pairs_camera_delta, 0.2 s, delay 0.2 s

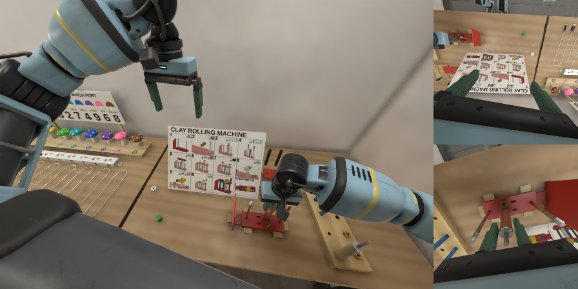R 196 223 514, 0 75 67, -99 -8 9, 33. L -104 -94 386, 0 76 65, -95 -20 24, 110. Base. Camera 616, 0 -76 -65

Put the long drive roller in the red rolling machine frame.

R: position x=+0 y=-4 z=-3 rotation rx=+0.1 ry=+0.0 rz=+0.0 grip=+6
